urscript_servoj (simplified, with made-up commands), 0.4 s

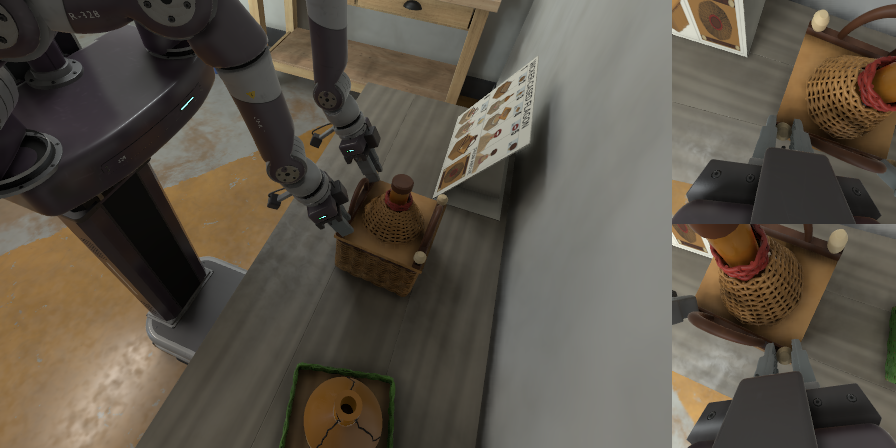R joints -32 50 23 93 0 -16 0, 476 67 172, 42 25 -87, 51 -86 -1, 23. L joints 6 38 40 97 0 -24 -1, 486 237 173, 49 6 -87, 11 -99 -1, 23. Torso joints 886. Base. Camera 603 -359 766, -19 56 -80, 93 38 4
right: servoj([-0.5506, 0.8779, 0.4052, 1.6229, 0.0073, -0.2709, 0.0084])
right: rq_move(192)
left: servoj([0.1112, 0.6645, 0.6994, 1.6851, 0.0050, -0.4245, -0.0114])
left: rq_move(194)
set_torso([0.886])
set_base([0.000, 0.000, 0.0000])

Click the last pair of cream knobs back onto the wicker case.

right: servoj([-0.5479, 0.8663, 0.4034, 1.6293, -0.0049, -0.2522, 0.0166])
right: rq_move(254)
left: servoj([0.1071, 0.6531, 0.6960, 1.6939, 0.0056, -0.4041, -0.0101])
left: rq_move(254)
set_torso([0.884])
set_base([0.000, 0.000, -0.0004])
